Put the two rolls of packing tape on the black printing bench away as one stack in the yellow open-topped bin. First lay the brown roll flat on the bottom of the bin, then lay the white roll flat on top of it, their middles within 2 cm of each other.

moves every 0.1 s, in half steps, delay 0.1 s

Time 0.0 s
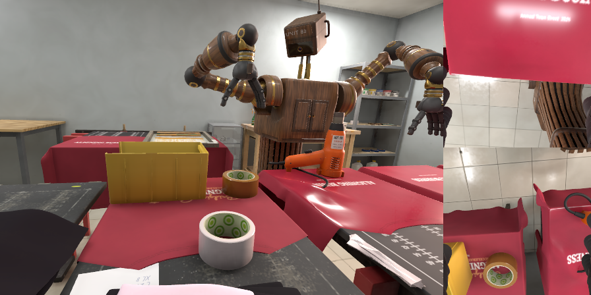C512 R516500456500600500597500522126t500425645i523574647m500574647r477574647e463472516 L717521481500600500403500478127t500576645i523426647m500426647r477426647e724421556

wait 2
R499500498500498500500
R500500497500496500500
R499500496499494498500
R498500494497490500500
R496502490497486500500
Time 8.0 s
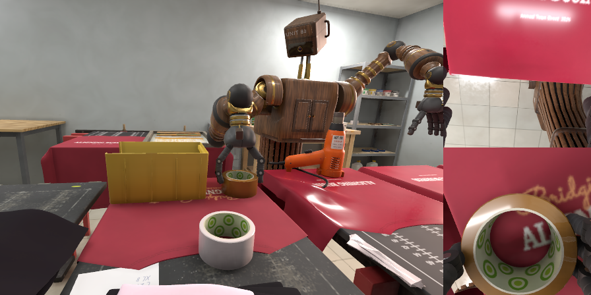C512 R511553398504597475400505503097t500443646i523553647m500558647r477554647e494538485 L717521481500600500403500478127t500576645i523426647m500426647r477426647e724421556

hold
R500496500
R500484500
R498466501
R498438501493498498500
R496416501489496496500
R486402502489492496500 L500498503
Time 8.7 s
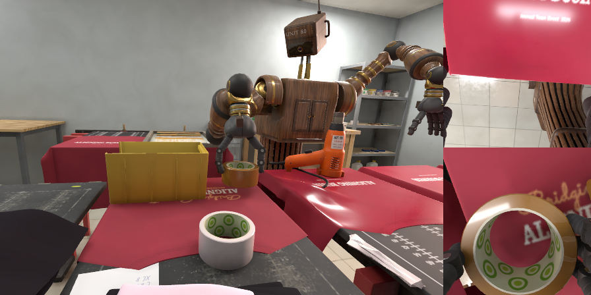C512 R511543397505596472400506502097t500443646i523553647m500558647r477554647e492535484 L717521481500600500403500478127t500576645i523426647m500426647r477426647e724421556

R476398500489490496500
R462402496490488498500
R445410495490488498500
R427428492492488499500
R410448491494490502500
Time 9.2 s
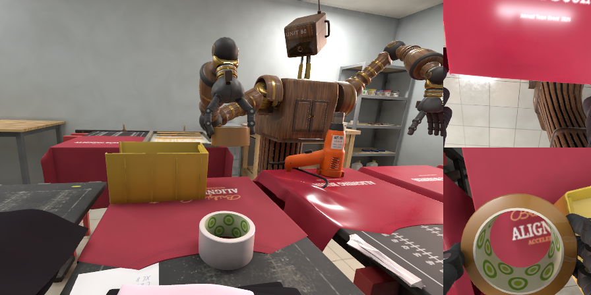C512 R501517396511593464401508491097t500443646i523553647m500558647r477554647e485520482 L717521481500600500403500478127t500576645i523426647m500426647r477426647e724421556

R400470489498490504500
R396486487501488504500
R396498487501488504500
R395504486501490504500
R402510488507494505500
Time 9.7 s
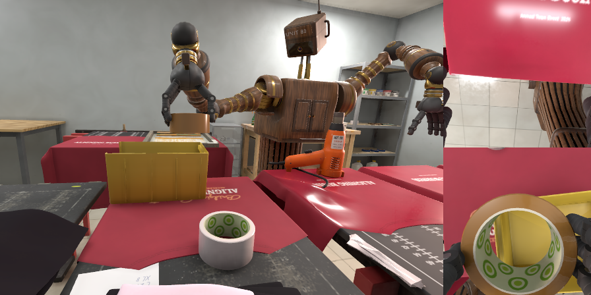C512 R472512393513593465402506480097t500443646i523553647m500558647r477554647e482510481 L717521481500600500403500478127t500576645i523426647m500426647r477426647e724422556

R416518489510496505500
R445524492510498505500
R472524495508500503500
R490516498
hold
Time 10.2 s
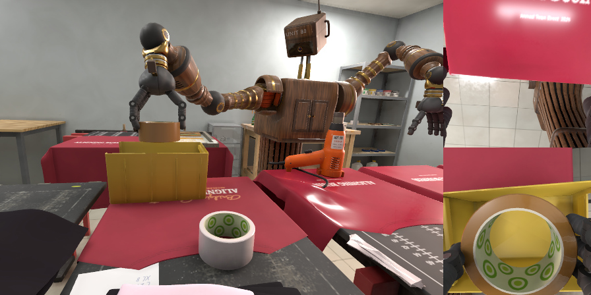C512 R456517391513595473403506477097t500443646i523553647m500558647r477554647e487502473 L717521481500600500403500478127t500576645i523426647m500426647r477426647e724421556

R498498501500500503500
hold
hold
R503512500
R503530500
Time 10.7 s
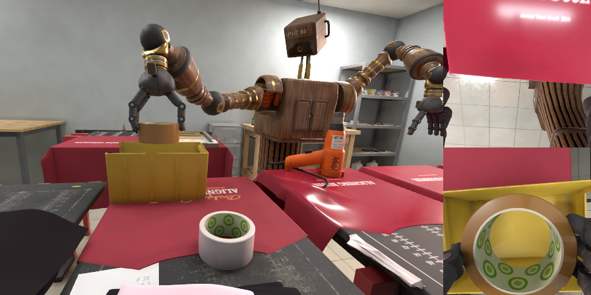C512 R456519391511595473403505477097t500443646i523553647m500558647r477554647e487503473 L717521481500600500403500478127t500576645i523426647m500426647r477426647e724421556

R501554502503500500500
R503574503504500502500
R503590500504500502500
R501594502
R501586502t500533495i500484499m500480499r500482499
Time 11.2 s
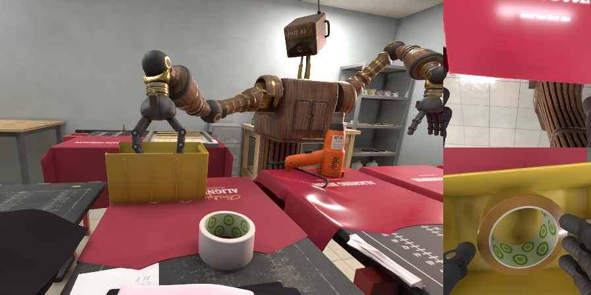C512 R457537391510596475403504477066t500460646i523543648m500544647r477544648e485510477 L717521481500600500403500478127t500576645i523426647m500426647r477426647e724421556

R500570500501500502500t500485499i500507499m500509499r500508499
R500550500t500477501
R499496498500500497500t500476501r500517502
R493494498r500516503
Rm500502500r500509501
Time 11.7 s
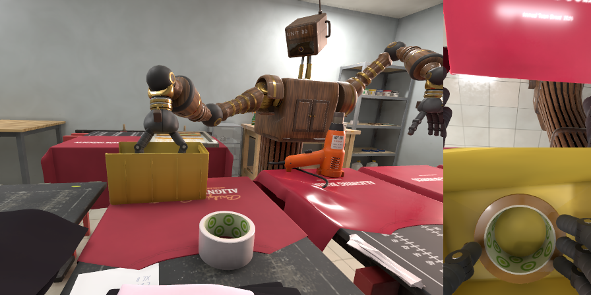C512 R456545391508596475403502476077t500453645i523547647m500547646r477549646e484515480 L718522481500600500403500478127t500576645i523426647m500426647r477426647e724422556

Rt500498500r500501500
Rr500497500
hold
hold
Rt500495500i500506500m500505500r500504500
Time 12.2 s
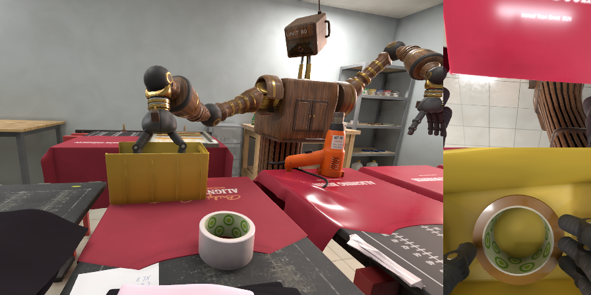C512 R457544391509596475403503477079t500451645i523547647m500548646r477549647e484515480 L718521482500600500403500478127t500576645i523426647m500426647r477426647e724421556

Rt500487500i500514500m500513500r500512500
Rt500479500i500517500m500517500r500520500
Rt500483500i500514500
Ri500511500m500511500
Rt500494500
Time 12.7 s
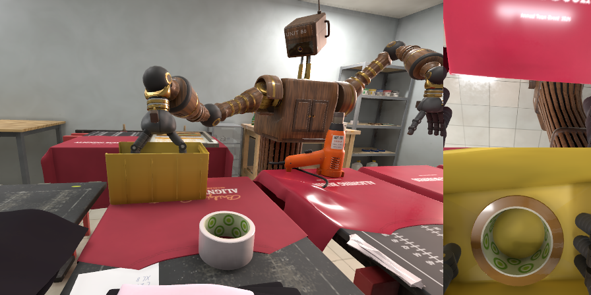C512 R456544391510596475403504477116t500432645i523566647m500565647r477568647e484515480 L717521481500600500403500478127t500576645i523426647m500426647r477426647e724421556

Rt500497500
hold
hold
hold
R500502500t500501500
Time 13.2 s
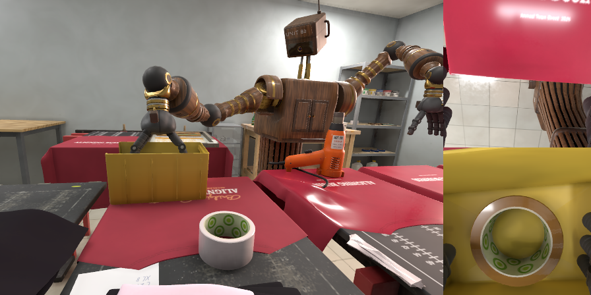C512 R456545391510596475403504477123t500429645i523570647m500569647r477569647e484515480 L717521481500600500403500478127t500576645i523426647m500426647r477426647e724421556

R501512502504500499500t500507502i500498501m500497501r500497501
R504522505t500502500i500498500m500498500r500499500
R505526503502500499500t500508502i500496501m500496501r500496501
R503524500502500499500t500514503i500493502m500492502r500492502
Rt500498499i500502499m500501499r500501499
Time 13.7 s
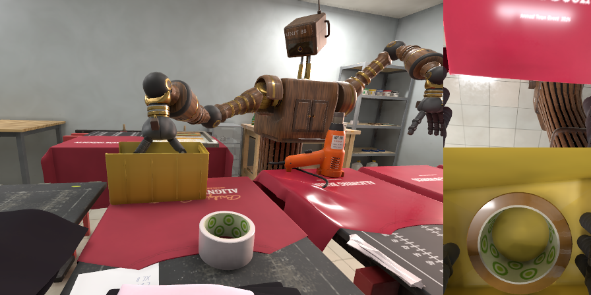C512 R457550391511597477403505477112t500436647i523566648m500565648r477565648e485516480 L717521481500600500403500478127t500576645i523426647m500426647r477426647e724421556

R500502500t500502500i500499500m500498500r500499500
Rt500492497i500504498m500503498r500503498
Rt500504498i500494499m500493499r500493499
Rt500509498i500490499m500490499r500490499
Rt500511499i500489500m500488500r500489500
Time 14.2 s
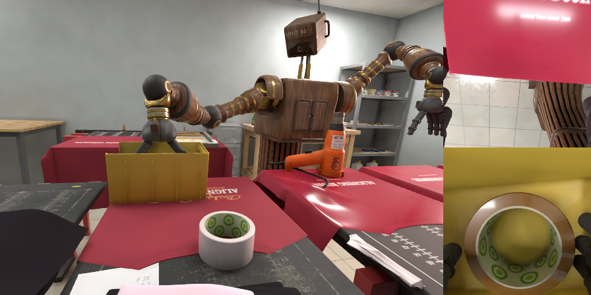C512 R457550391511597477403505477103t500439645i523561647m500560647r477559647e485516480 L717521481500600500403500478127t500576645i523426647m500426647r477426647e724421556

Ri500496500m500500501r500495500
Rt500494500i500495500m500502500r500496500
Rt500502502m500494501r500496501
Rt500516502i500490501m500486501r500489501
Rt500532500i500485501m500480501r500483501
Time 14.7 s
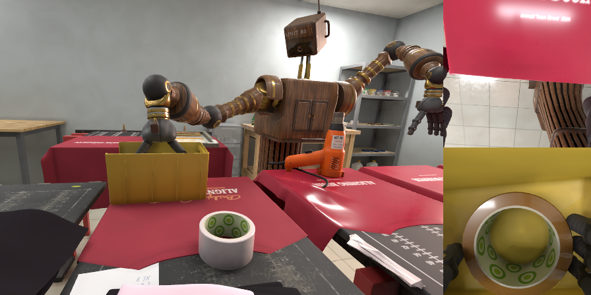C512 R457550391511597477403505477100t500439646i523554647m500557647r477553647e485517480 L717521481500600500403500478127t500576645i523426647m500426647r477426647e724421556

Rt500534499i500484501m500480501r500483500
Rt500536497i500482500m500477500r500480499
hold
Rt500535497
Rt500531498i500484500m500479500r500482499
R500496500t500528499i500486500m500481500r500484500
R501490502500498500500t500525500i500488500m500483500r500486500
R504488499t500522500i500489500m500484500r500488500
R506490498t500520500i500491500m500485500r500489500
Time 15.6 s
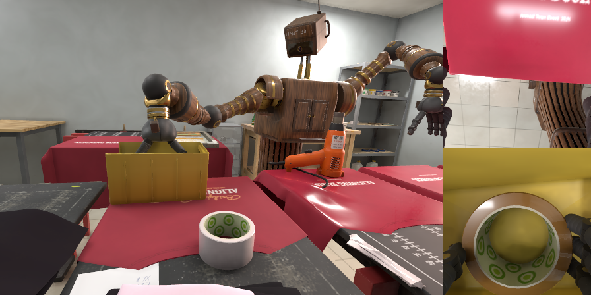C512 R457549391511597477403505476096t500442645i523552647m500556647r477551647e485516480 L717521481500600500403500478127t500576645i523426647m500426647r477426647e724421556

R509496498t500519501m500486500r500490500
R509502498t500518501i500493500m500488500
R507506499t500517501r500491500
R503508500t500515501i500494500m500489501r500492500
R500506500t500507501i500497500m500495501r500496500
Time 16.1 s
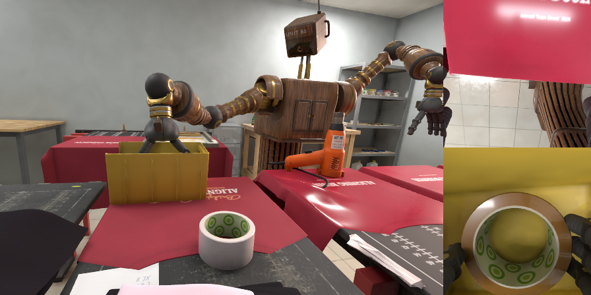C512 R459550390511597478403505476097t500441645i523552647m500556646r477551647e485517480 L717521481500600500403500478127t500576645i523426647m500426647r477426647e724421556

R500502500t500499500i500500501m500500501r500500501
Rt500498500i500502500m500501500r500502500
Rt500497500i500503500m500503500r500503500
Rt500497500i500504500m500504500r500504500
Rt500493500i500509500m500508500r500510500
Ri500510500r500511500
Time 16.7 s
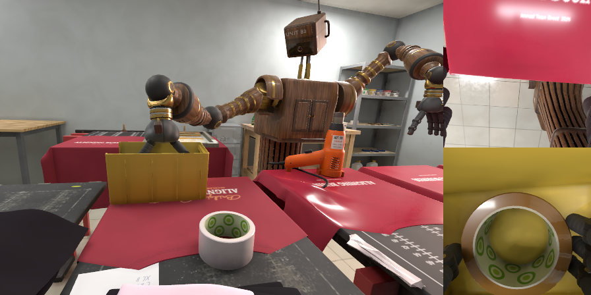C512 R459551390511597477403505476105t500437645i523556647m500560647r477555647e485517479 L717521481500600500403500478127t500576645i523426647m500426647r477426647e724421556

Rt500496500
Rt500499500
hold
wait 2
Ri500501499
hold
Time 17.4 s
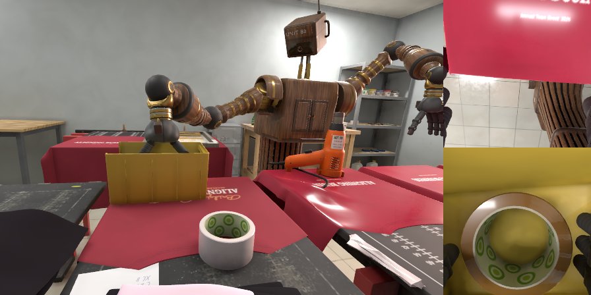C512 R459551390511597477403505476115t500432645i523565647m500565647r477565647e486517479 L717521481500600500403500478127t500576645i523426647m500426647r477426647e724421556

hold
R500484500
R500464500t500501500
R502440499498502501500
R506418498496504501500
R515406490492508499500
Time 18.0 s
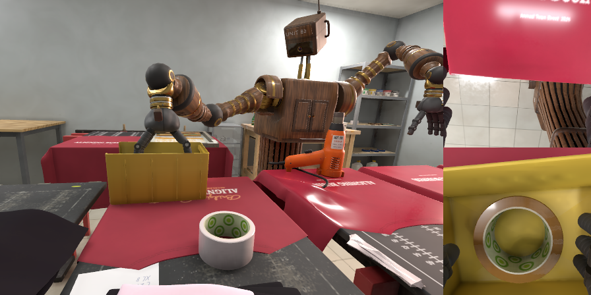C512 R459541390510597476403505477114t500433645i523565646m500565647r477565647e486515478 L717521481500600500403500478127t500576645i523426647m500426647r477426647e724421556

R524404479486514499500t500497500i500503500m500503500r500504499
R541414462483516499500
R553430448483516499500t500497500
R565452435483516499500r500501500
R570472428482516497500
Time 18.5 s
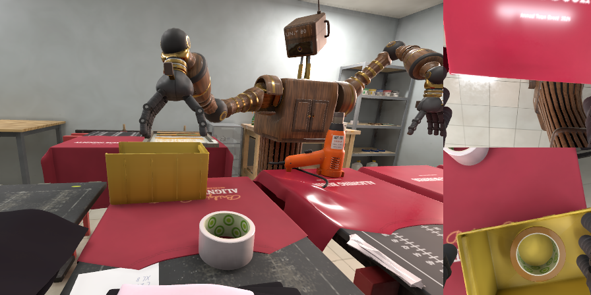C512 R470518380507592462401503490120t500430645i523568646m500568647r477568646e490509472 L717521481500600500403500478127t500576645i523426647m500426647r477426647e724421556

R573488425482516497500
R573500425480516499500
R572510424479516497500
R569522424480514496500
R560538426480514496500
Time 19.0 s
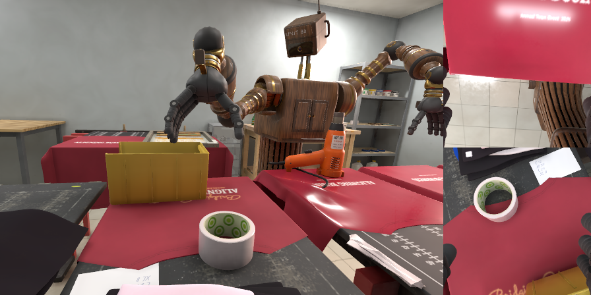C512 R490517358502584446400505504121t500430645i523568646m500568647r477568647e504512462 L717521481500600500403500478127t500576645i523426647m500426647r477426647e724421556

R551554431480514496500
R536566441486510496500
R519570454490506498500
R506558471 L498498501
R504542483497500500500 L500498500
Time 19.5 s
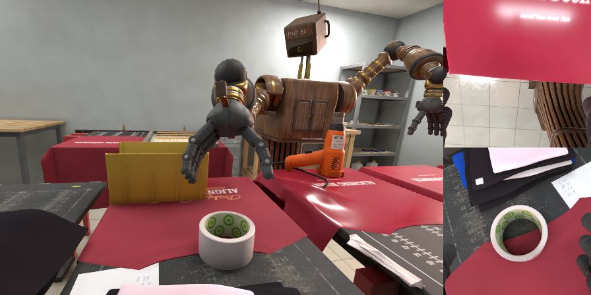C512 R500533342499577436401509513121t500430645i523568646m500568647r477568647e516518458 L717521481500600500403500478127t500576645i523426647m500426647r477426647e724422556

R501520492 L501500502
hold
hold
hold
R497500503 L499498498
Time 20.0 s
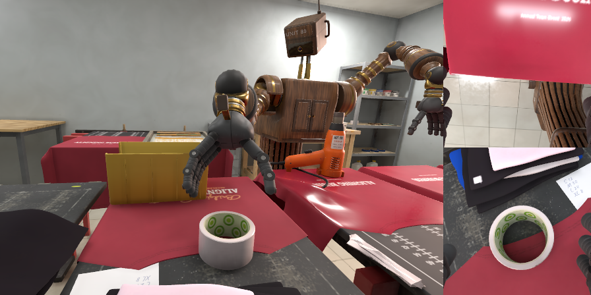C512 R500537340499576435401509512121t500430645i523568646m500568647r477568647e517519458 L717521481500600500403500478127t500576645i523426647m500426647r477426647e724422556

hold
R499506498
R499514496
R499528490t500501500i500499500m500499500r500499500
R498544486
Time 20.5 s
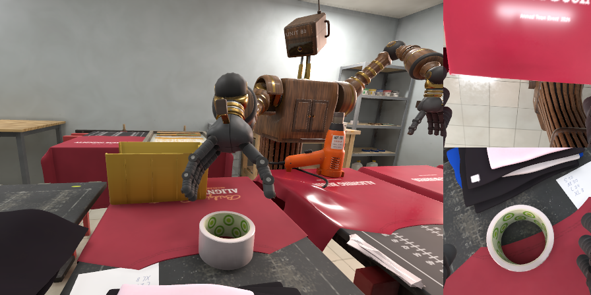C512 R500539339499576435401509513121t500430645i523568646m500568647r477568647e517519458 L717521481500600500403500478127t500576645i523426647m500426647r477426647e724421556

R500554482t500504501i500498501
R498556480t500514503i500493502m500494502r500494502
R498548483t500505500i500495500m500496500r500495500
R499532487
R500518494i500499499m500498499r500498499
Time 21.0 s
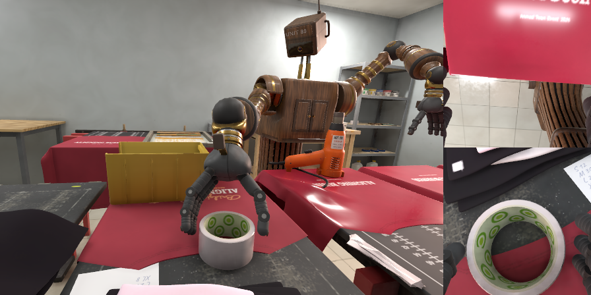C512 R500554334499576435401510513107t500438646i523562647m500563647r477562647e521515455 L717521481500600500403500478127t500576645i523426647m500426647r477426647e724421556

Rt500503500i500498500m500499500r500499500
Rt500516502i500491501m500492501r500492501
Rt500502500i500498500m500499500r500498500
Rt500509501i500494501m500494501r500494501
Rt500518500i500489501m500489501r500488501
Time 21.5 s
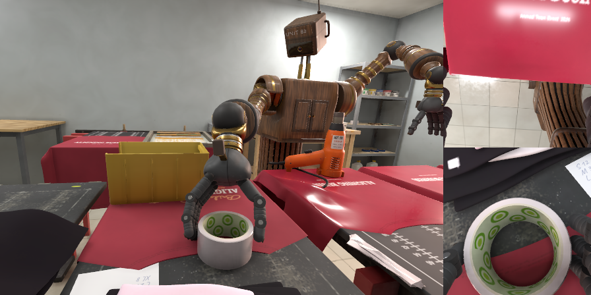C512 R500555334499576435401509513098t500443646i523557647m500559648r477558647e521515455 L717521481500600500403500478127t500576645i523426647m500426647r477426647e724421556

Rt500532498i500482501m500482501r500482501
Rt500530497i500484500m500483500r500482500
Rt500529495i500485499m500482499r500482499
Rt500529495i500485499m500481499r500482499
Rt500530494i500484499m500480499r500481499
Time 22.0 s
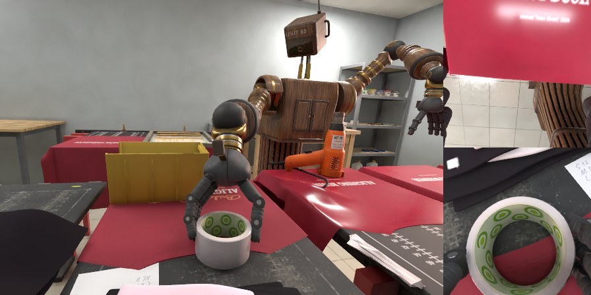C512 R500555334499576435401509513087t500450647i523550648m500555647r477553647e521515455 L717521481500600500403500478127t500576645i523426647m500426647r477426647e724421556

Rt500532494i500482499m500479499r500479499
Rt500533494m500478499r500479499
R500500500 L500500500
R499500498 L500500497
R497498500t500534494i500481498m500478499r500478499
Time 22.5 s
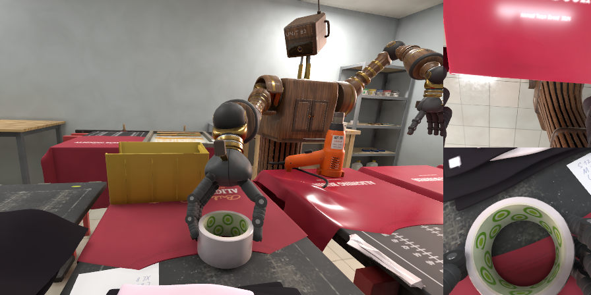C512 R500555334499576435401509513086t500449645i523549647m500554647r477552647e522515455 L717521481500600500403500478127t500576645i523426647m500426647r477426647e723421556

hold
hold
R501484502
R503464500
R500440503500496500500
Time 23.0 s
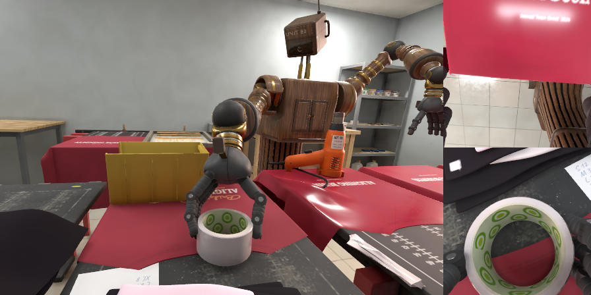C512 R500551334499576435401509513086t500449645i523548647m500553647r477552647e521514455 L717521481500600500403500478127t500576645i523426647m500426647r477426647e724421556

R497420505500492500500
R489406512500484500500
R480400523500476500500
R469406538500470500500
R461418553502466499500
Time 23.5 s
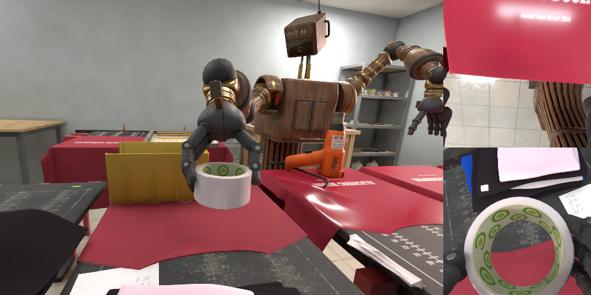C512 R496527339510576436401509495086t500449645i523548647m500553647r477552647e515506455 L717521481500600500403500478127t500576645i523426647m500426647r477426647e724422556

R450438565502466499500
R441460575500466500500
R438480581500466500500
R436492585502466499500
R435498586502466499500
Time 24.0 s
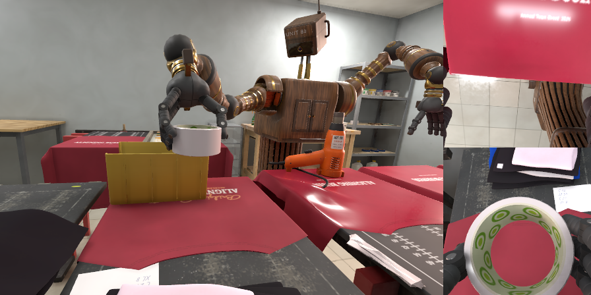C512 R483517357528576441406509467086t500449645i523548647m500553647r477552647e501505462 L717521481500600500403500478127t500576645i523426647m500426647r477426647e724422556

R435500586500468497500
R436502585502468499500
R436504585502470499500
R441506578500478500500
R448508572500486500500
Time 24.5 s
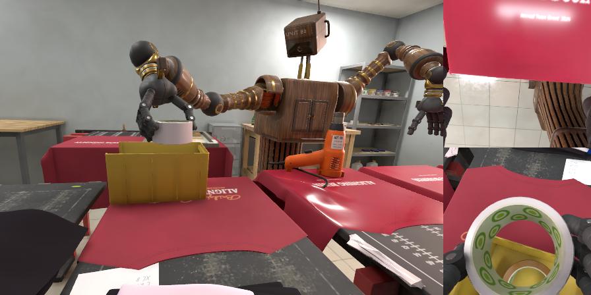C512 R464517382545576453421509440086t500449645i523548647m500553647r477552647e483503477 L717521481500600500403500478127t500576645i523426647m500426647r477426647e724421556

R464510553
R480512531502498499500
R491508514
hold
hold
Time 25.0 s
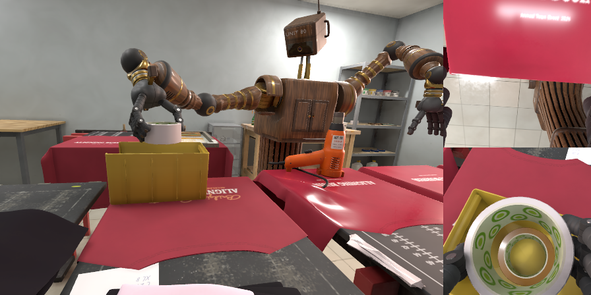C512 R458520390546576454422510438086t500449645i523548647m500553647r477552647e478504483 L717521481500600500403500478127t500576645i523426647m500426647r477426647e724421556

hold
R501500502
hold
R500506500
R501520502
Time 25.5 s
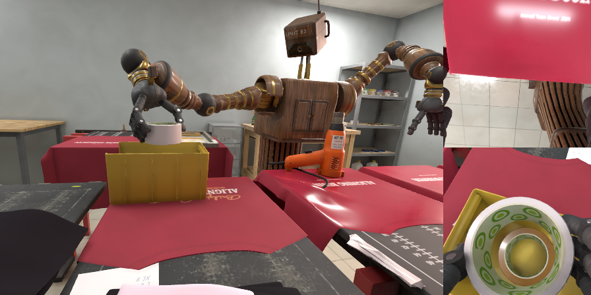C512 R458520390546576454423510438086t500449645i523548647m500553647r477552647e478504483 L717521481500600500403500478127t500576645i523426647m500426647r477426647e724421556

R503540503
R503562503501500502500
R501570502
R501568502
R503556500
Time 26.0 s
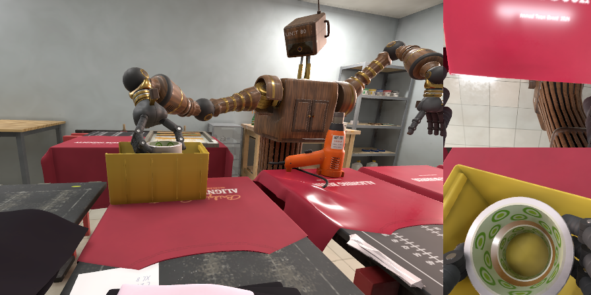C512 R459535391546577455422510438086t500449645i523548647m500553647r477552647e477509487 L717521481500600500403500478127t500576645i523426647m500426647r477426647e724422556

R502538499
R500520500 L500500500
hold
hold
hold
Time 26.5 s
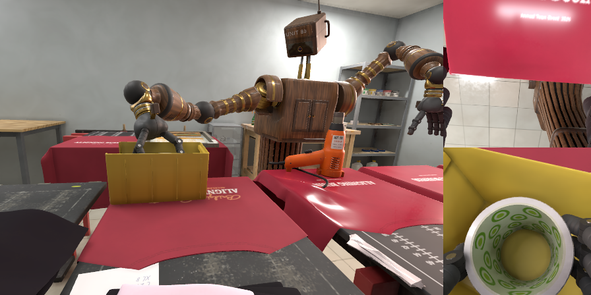C512 R459542391546576455423509437086t500449645i523548647m500553647r477552647e476513489 L717521481500600500403500478127t500576645i523426647m500426647r477426647e724422556

hold
Rt500518499i500491500m500489500r500489500
Rt500501500i500500501m500500501r500500501
Rt500499500i500502500m500502500r500502500
Rt500498500i500503500m500503500r500503500
R498502501t500497500i500503500m500503500r500503500
Rt500491500i500509500m500508500r500508500
Rt500490500i500509500m500507500r500510500
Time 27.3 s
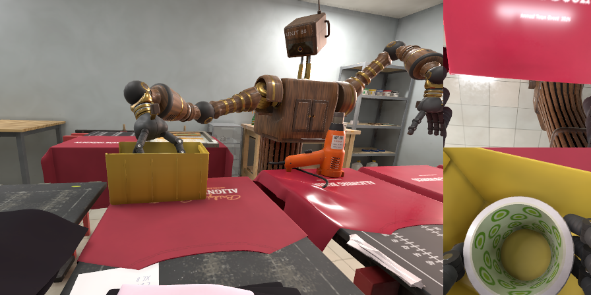C512 R459542391546577455422510438096t500444645i523553647m500558647r477556647e476513489 L717521481500600500403500478127t500576645i523426647m500426647r477426647e724421556

Rt500493500m500503500
R501498502t500497500m500499500r500501500
Rr500497500
R500490500t500498500i500502500m500501500r500499500
R500474500
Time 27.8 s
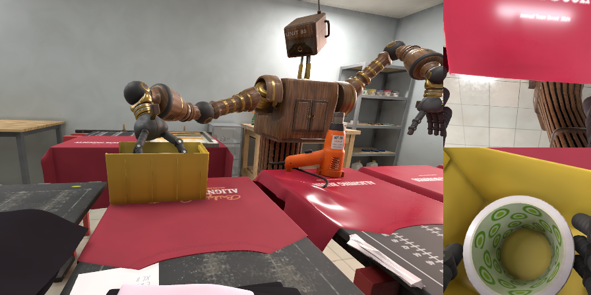C512 R459542391546577455422510438105t500438645i523560647m500561647r477561647e476513489 L717521481500600500403500478127t500576645i523426647m500426647r477426647e724421556

R501452502r500501500
R501426504
R505408509t500498500i500503500m500502500r500502500
R510396518t500498500 L500498503
R515398527t500496500i500505500m500504500r500505500
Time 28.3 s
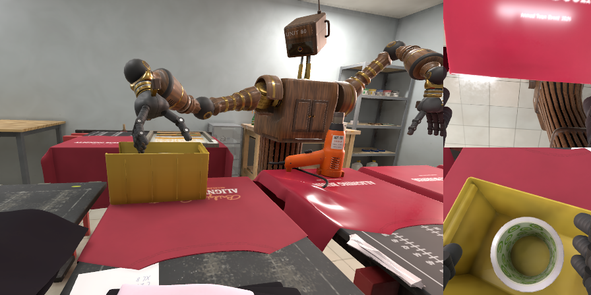C512 R461521393546577455423510438111t500435645i523563647m500563647r477563647e476506488 L717521482500600500403500477127t500576645i523426647m500426647r477426647e724421557

R518410532 L500500497
R518432532t500495500i500505500m500505500r500505500
R515456529
R513474521
hold
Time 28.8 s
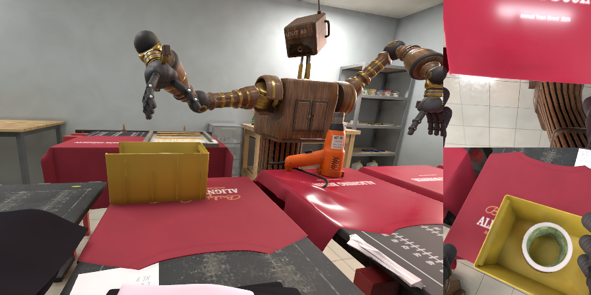C512 R464505400545577455422509438122t500430645i523569647m500569647r477569647e471501494 L717521481500600500403500478127t500576645i523426647m500426647r477426647e723421556

hold
hold
hold
hold
hold
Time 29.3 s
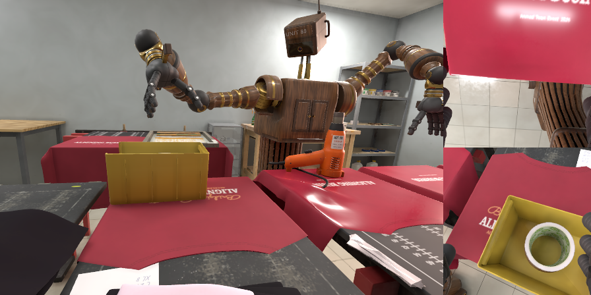C512 R465504400546577455422510438123t500429645i523570647m500569647r477570647e470500495 L717521481500600500403500478127t500576645i523426647m500426647r477426647e724421556

hold
hold
hold
hold
hold
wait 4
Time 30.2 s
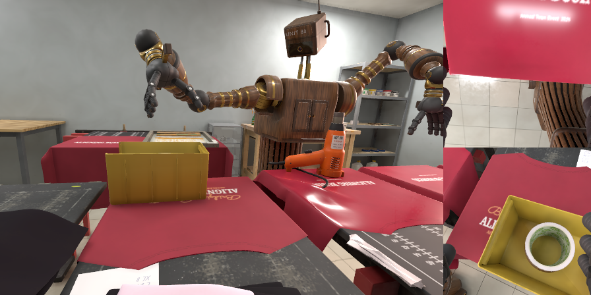C512 R465504400546577455422510438123t500429645i523570647m500569647r477570647e470500495 L717521481500600500403500478127t500576645i523426647m500426647r477426647e724421556

hold
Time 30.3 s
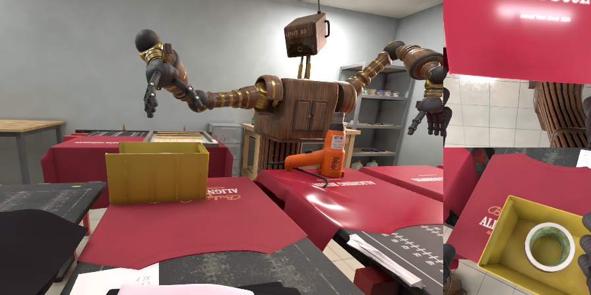C512 R465504400546577455422510438123t500429645i523570647m500569647r477570647e470500495 L717521481500600500403500478127t500576645i523426647m500426647r477426647e724421556

R501498502
L500498503
R501498502
R502500499 L502500499
L501500502
R500500500
hold
hold
R497500503 L499500498
hold
hold
R501498502
done
